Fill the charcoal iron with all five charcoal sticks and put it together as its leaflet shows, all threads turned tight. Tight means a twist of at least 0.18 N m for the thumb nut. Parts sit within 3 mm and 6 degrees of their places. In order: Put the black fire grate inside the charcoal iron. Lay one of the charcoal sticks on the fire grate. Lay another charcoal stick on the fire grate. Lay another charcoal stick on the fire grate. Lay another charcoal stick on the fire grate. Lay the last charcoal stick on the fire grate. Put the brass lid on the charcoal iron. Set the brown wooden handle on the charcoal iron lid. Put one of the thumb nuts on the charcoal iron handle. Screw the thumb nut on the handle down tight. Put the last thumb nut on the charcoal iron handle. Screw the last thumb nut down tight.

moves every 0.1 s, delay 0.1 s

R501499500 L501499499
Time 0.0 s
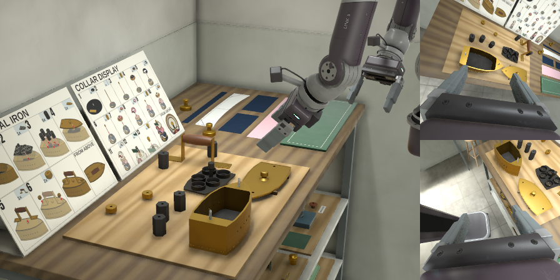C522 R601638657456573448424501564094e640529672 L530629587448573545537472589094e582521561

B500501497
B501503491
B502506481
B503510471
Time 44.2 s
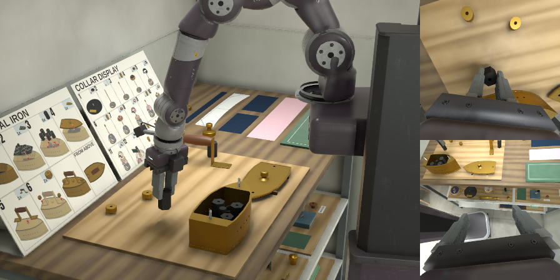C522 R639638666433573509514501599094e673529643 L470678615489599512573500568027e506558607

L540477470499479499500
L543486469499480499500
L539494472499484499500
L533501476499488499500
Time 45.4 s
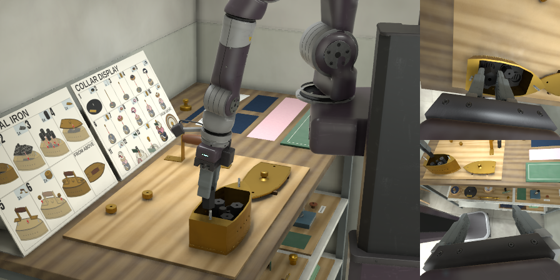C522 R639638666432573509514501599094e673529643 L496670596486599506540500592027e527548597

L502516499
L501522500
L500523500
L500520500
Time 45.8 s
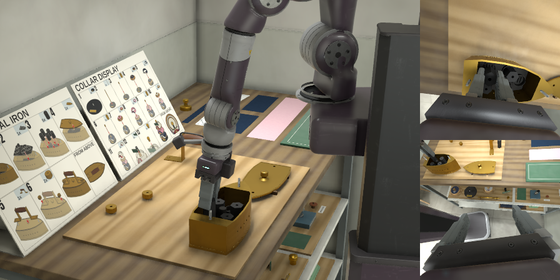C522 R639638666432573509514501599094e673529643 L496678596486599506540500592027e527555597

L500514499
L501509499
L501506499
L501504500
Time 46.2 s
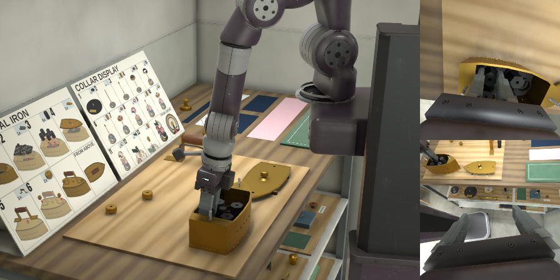C522 R639638666432573509514501599094e673529643 L496685596486599506540500592027e524561597

hold
hold
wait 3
L500500500
hold
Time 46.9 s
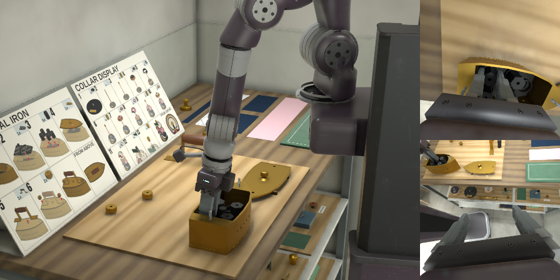C522 R639638666432573509514501599094e673529643 L496685596486599506540500592027e523562596

hold
L500500500500500500510
L500500500500500500505
hold
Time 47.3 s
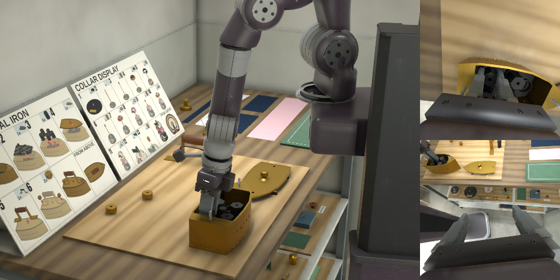C522 R639638666432573509514501599094e673529643 L496685596486599506540500592035e523562597

hold
L501498500
L501490499
L501481502
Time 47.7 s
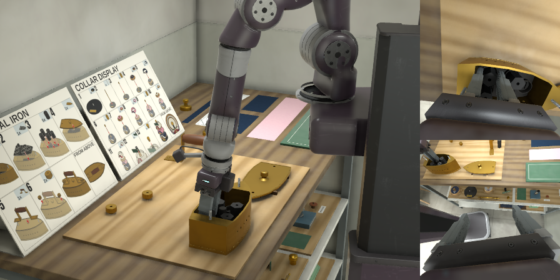C522 R639638666432573509514501599094e673529643 L496685596486599506540500592032e523562597

L501475516500503500500
L502474533500508500500
L503480547499516499500
L503487556499523498500
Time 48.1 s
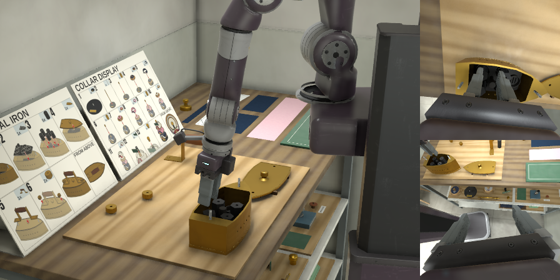C522 R639638666432573509514501599094e673529643 L497676604486599507545501589032e524552601

L503492559500526499500
L503494559501527499500
L503494560501528499500
L503495560502528499500
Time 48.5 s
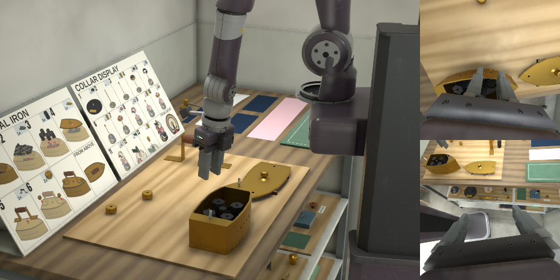C522 R639638666432573509514501599094e673529643 L498671629490599509574501567032e521547618

L503495560502528500500
L503494560502527500500
L503494560502523500500
L502494560502517500500
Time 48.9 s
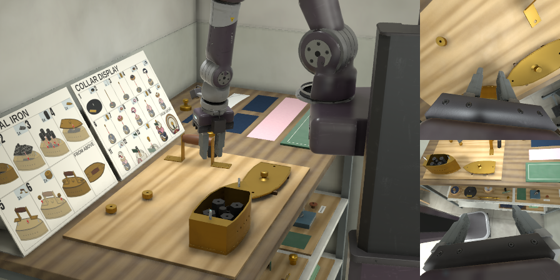C522 R639638666432573509514501599094e673529643 L499669655495599513595501532032e518546636

L502494560502509500500
L502494560502503500500
L503496560
L502498560
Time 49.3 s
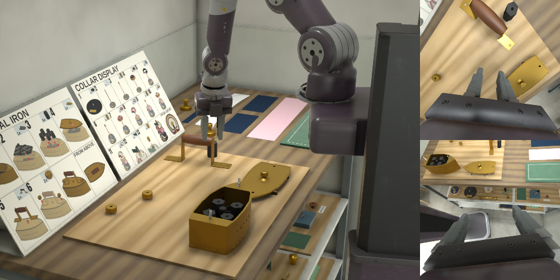C522 R639638666432573509514501599094e673529643 L500667681497599515599500517032e517545655

L502503559
L502511556
L501521546
L501527535
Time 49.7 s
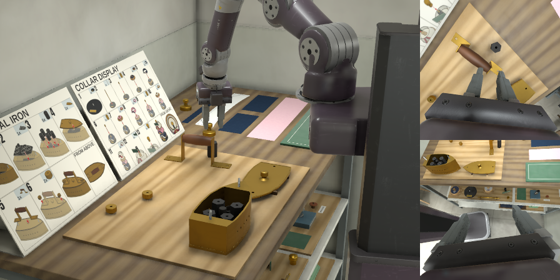C522 R639638666432573509514501599094e673529643 L501670706497599515599500517032e523554666

L501524520
L500517509
L500509502
hold
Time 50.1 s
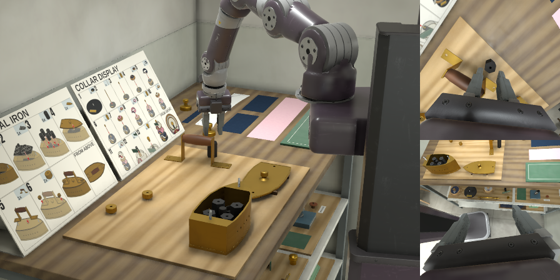C522 R639638666432573509514501599094e673529643 L501680716497599515599500517032e523567672

hold
hold
hold
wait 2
L501498498
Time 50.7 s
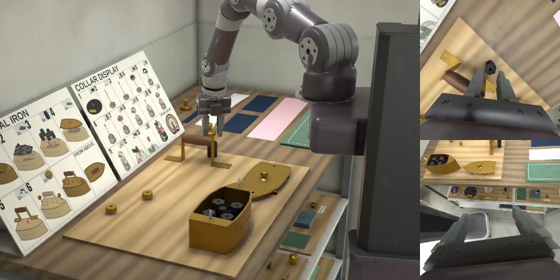C522 R639638666432573509514501599094e673529643 L501681716497599516599500517032e523568672

hold
hold
hold
L501505500500501500518
L501511501
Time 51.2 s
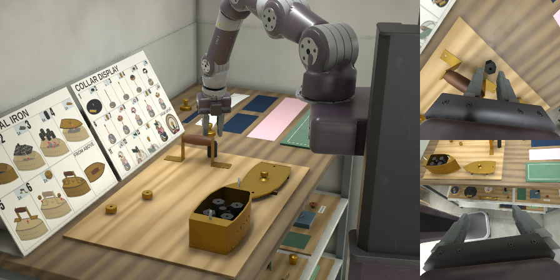C522 R639638666432573509514501599094e673529643 L501680716497599516599500517032e523567672

L500516501
L500519501
L500515502
L501509501
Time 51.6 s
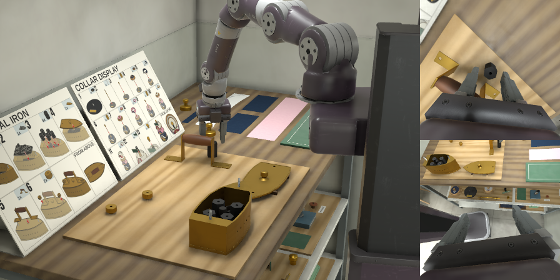C522 R639638666432573509514501599094e673529643 L501687717498599515599500516050e523574673

L501503500
hold
hold
L500499498500500500472
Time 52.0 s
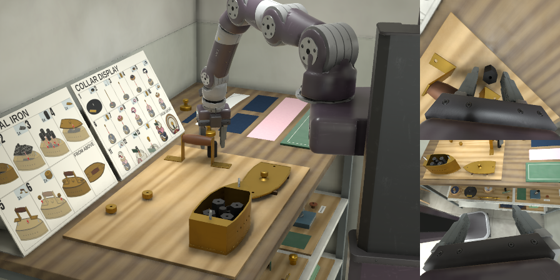C522 R639638666432573509514501599094e673529643 L501690718497599516599500516050e523577673

hold
L501499499
hold
L501497499
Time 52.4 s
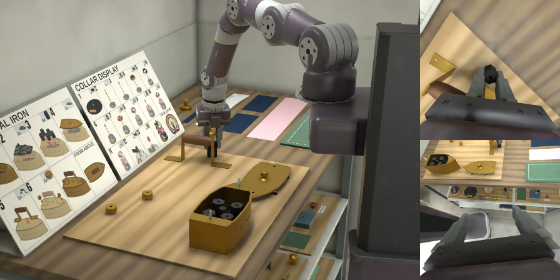C522 R639638666432573509514501599094e673529643 L501690717497599515599500516027e523577673

L501488499500500500494
L501476499
L501460496500501500500
L501448489500502500500
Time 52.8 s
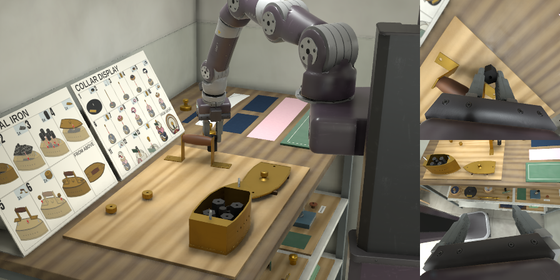C522 R639638666432573509514501599094e673529643 L501684717497599516599500516027e523572673

L503444478500503500500
L504449467499505500500
L506460455499506499500
L507473445499505499500
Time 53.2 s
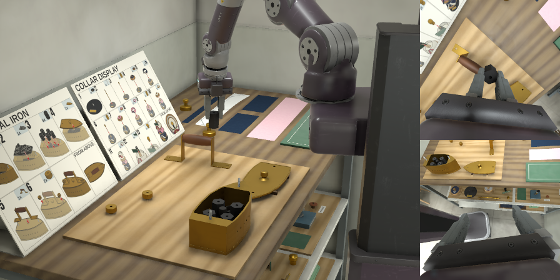C522 R639638666432573509514501599094e673529643 L502661707498599516599501510027e525550665

L508486440499505500500
L508495438499506500500
L508500438499506499500
L508502439499505499500
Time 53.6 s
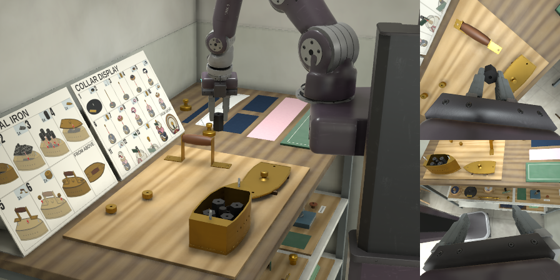C522 R639638666432573509514501599094e673529643 L505656681499599516600501502027e523536653

L508503439499505500500
Re500500501 L509504438499505500500e500499461
Re501500501 L510504437499505500500e502501459
L509504437499506500500
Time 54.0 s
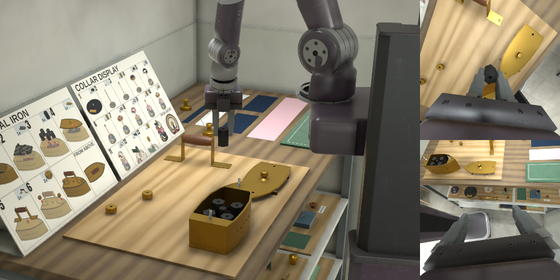C522 R639638666432573509514501599094e673529643 L508657656501599516600500495027e522534637

L509506436499506500500
L509509437499505500500
L508514443499504500500
L507519451499503500500
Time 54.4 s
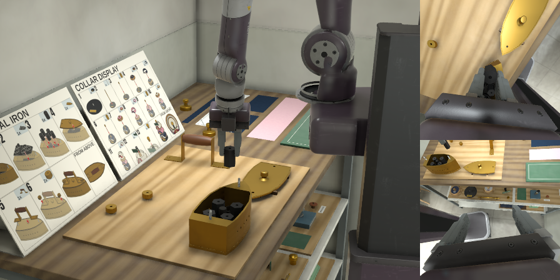C522 R639638666432573509514501599094e673529643 L511661629502599517599501487027e525536617

L505521467
L503519483
L502512493
L501504498
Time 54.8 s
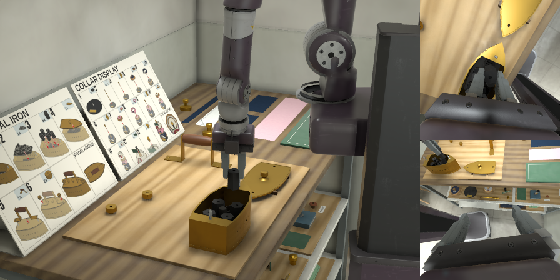C522 R639638666432573509514501599094e673529643 L513669617502599516599500485027e524544607

L500500499
hold
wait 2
L500504499
L500509499
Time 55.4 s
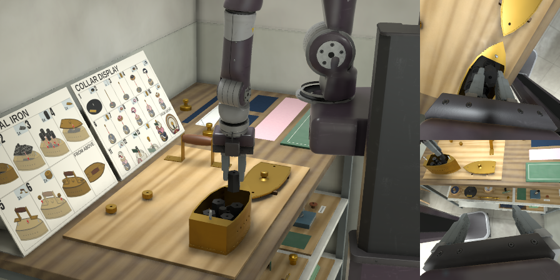C522 R639638666432573509514501599094e673529643 L512670617502599515599500485027e524545607

L500517499
L501523500
L501523500
L500520499
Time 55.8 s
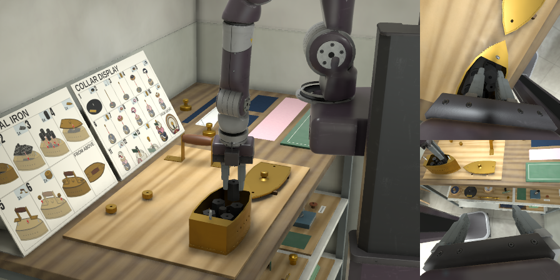C522 R639638666432573509514501599094e673529643 L512677617502599515599500485027e523552607

L501515499e496515500
L501510499
L500506499
L500503500
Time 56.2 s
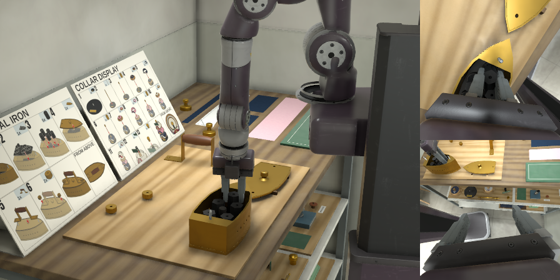C522 R639638666432573509514501599094e673529643 L512685617502599515599500485027e522559607

L500501500
hold
hold
L501499499500500500510
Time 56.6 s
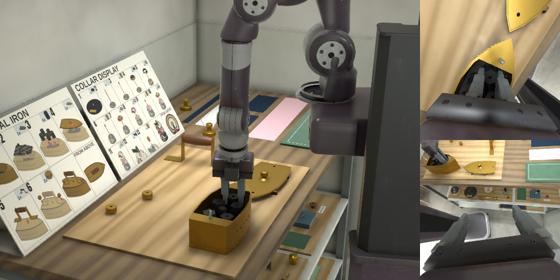C522 R639638666432573509514501599094e673529643 L512686617502599515599501485027e522560607

L501499499500500500505
hold
L500500500
L500498500
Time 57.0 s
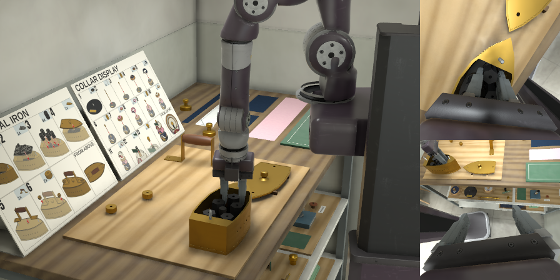C522 R639638666432573509514501599094e673529643 L512686617502599515599501485032e522560607

L500490500
Re501500500 L501481502500502500500e498481502
Re501500500 L507476513500508501500e504477512
L513476526499515502500
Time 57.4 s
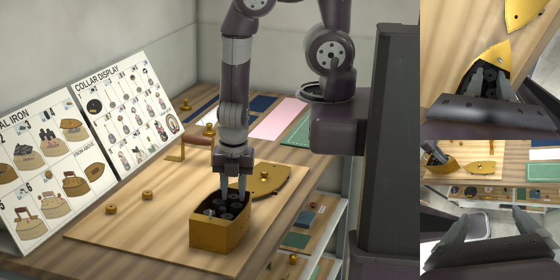C522 R639638666432573509514501599094e673529643 L512682617502599515599501484032e522556607

L515483531498523503500
L515492530498530504500
L514496529499533504500
L513497529499534504500
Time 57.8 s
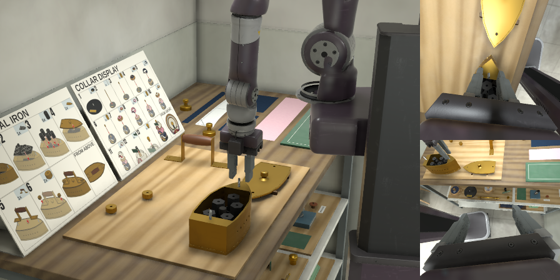C522 R639638666432573509514501599094e673529643 L518674629501599512589504454032e529549618

L513498528498534503500
L513498529498534503500
L513499529499534502500
L513499529499533502500
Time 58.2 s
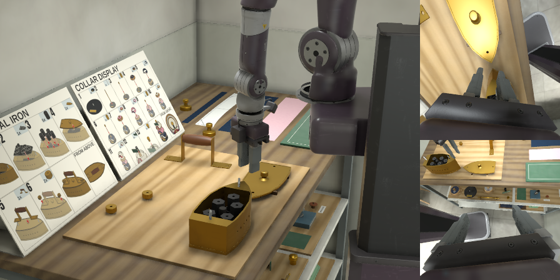C522 R639638666432573509514501599094e673529643 L524674642501600507555506416032e533548629

L514500529498533502500
L514501529498534501500
L513503529498534501500
L513506529498533501500
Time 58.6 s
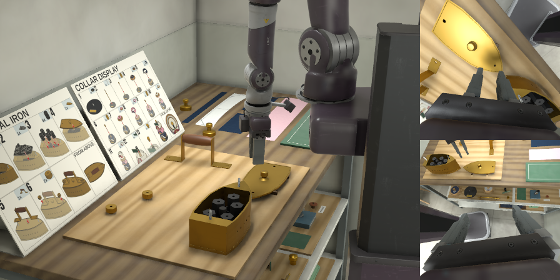C522 R639638666432573509514501599094e673529643 L530674655500600503508503400032e536548644

L513511528499530500500
L512515525499524500500
L508515517500515500500
L504514509500506500500
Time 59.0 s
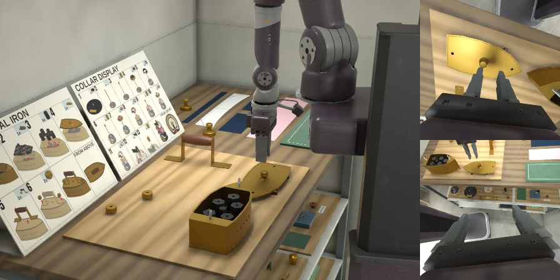C522 R639638666432573509514501599094e673529643 L535679667500600500465500406032e539552659

L502508503
hold
hold
L500505500501501500514
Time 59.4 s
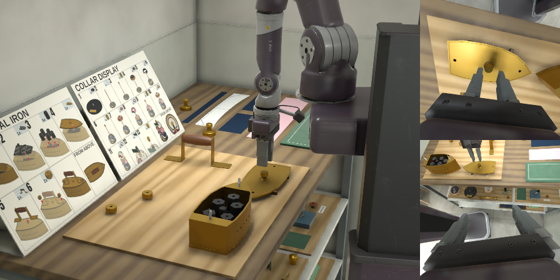C522 R639638666432573509514501599094e673529643 L536683669500600499461499408032e540556662

L501513501
L501520501
L501522500
L501518499
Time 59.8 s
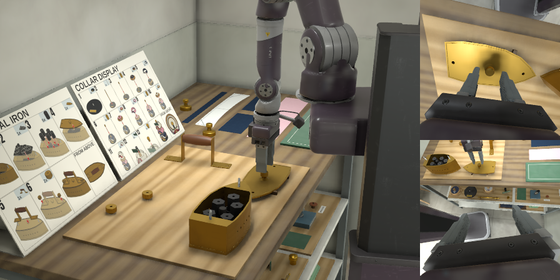C522 R639638666432573509514501599094e673529643 L537688670500600500460500408046e540562662

L500511499
L500505499
hold
hold
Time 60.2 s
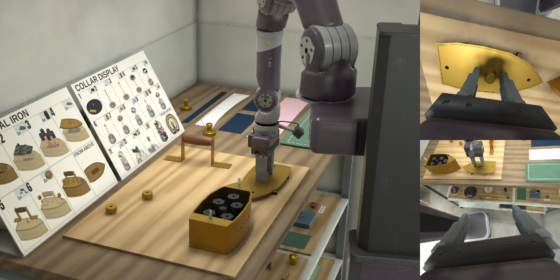C522 R639638666432573509514501599094e673529643 L537694670500600500460500408046e540568662

hold
L500499499500500500465
hold
hold
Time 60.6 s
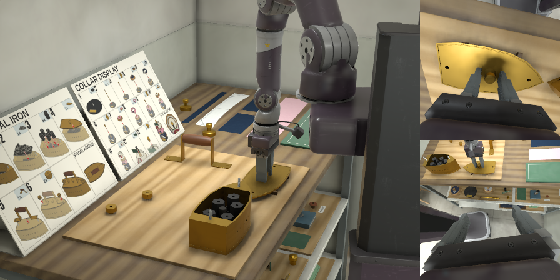C522 R639638666432573509514501599094e673529643 L537694670500600500460500408023e540568662

hold
L500495499
L501489499
L500479498500497500500
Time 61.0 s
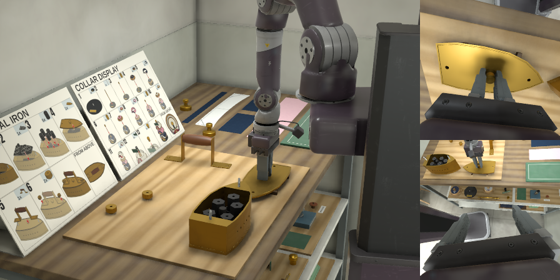C522 R639638666432573509514501599094e673529643 L537693670500600500460500408021e540567662

L499469495500492500500
L497465492501487500500
L496470489501482500500
L496477488500478500500
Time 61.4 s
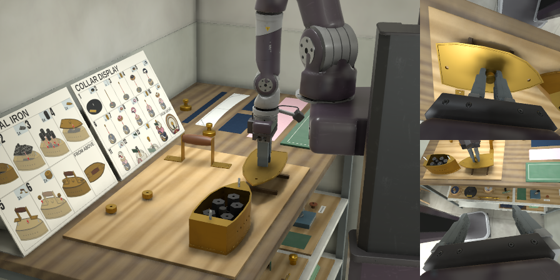C522 R639638666432573509514501599094e673529643 L536681668500600501474501404021e540556659

L496483488500477500500
L495486488500477500500
L495487487500477500500
L494488486500477501500
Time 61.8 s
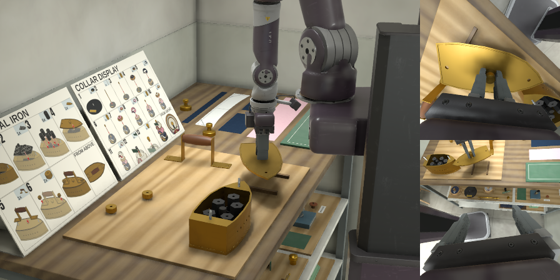C522 R639638666432573509514501599094e673529643 L533675663501600500509500400021e538549655

L494489485500478501500
L495490484500478500500
L495491485500478500500
L494492484500478500500
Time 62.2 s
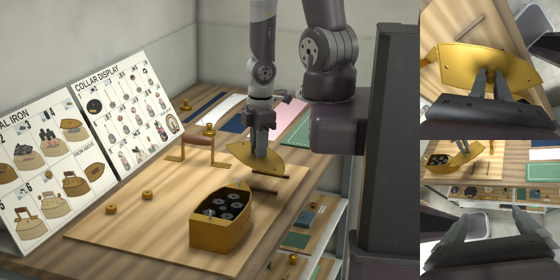C522 R639638666432573509514501599094e673529643 L530671657500600501542500409021e536545649

L494493484500478500500
L494493484500478500500
L494494483499478501500
L494494483500478501500
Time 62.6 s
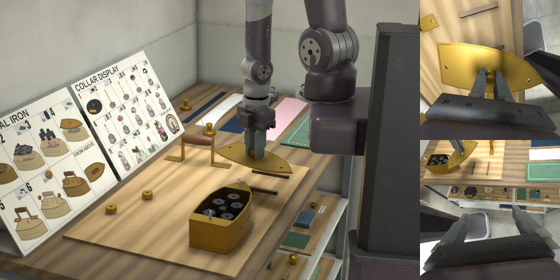C522 R639638666432573509514501599094e673529643 L527669650500600500571500429021e533543643

L494494484500478500500
L494495484500478500500
L494496483500478501500
L494496483500478501500
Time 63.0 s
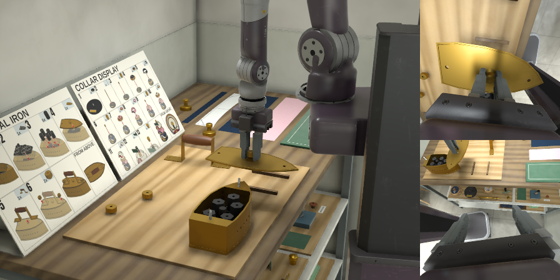C522 R639638666432573509514501599094e673529643 L524668643500600500591500458021e531542637

L494495483500478500500
L494495484500478500500
L494496484499478500500
L493496483499478500500
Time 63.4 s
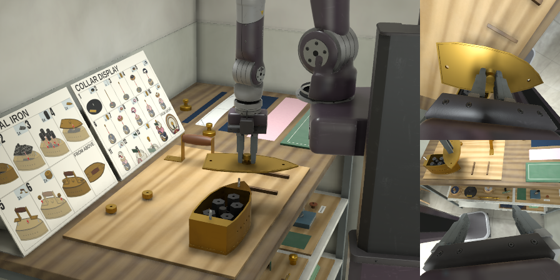C522 R639638666432573509514501599094e673529643 L521667636500600500600500491021e529541631

L493496483500478501500
L494495484500478501500
L494495484500477501500
L494496483500478500500
